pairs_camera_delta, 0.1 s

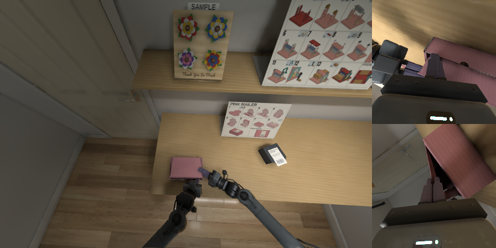R 92 295 791, -82 -36 46, 1 78 63, 6. L 70 360 775, 35 -1 94, -94 -1 35, 0. Base. Head 0 63. Camera 946, 0 -45 -89

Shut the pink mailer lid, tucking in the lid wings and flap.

R: position x=+0 y=+9 z=+5 rotation rx=+4.0 ry=-0.7 rz=-0.2 grip=-6 | L: position x=-1 y=+5 z=+2 rotation rx=+0.2 ry=+0.0 rz=-0.1 | base forward=+0 left=+0 turn_left=+0.0
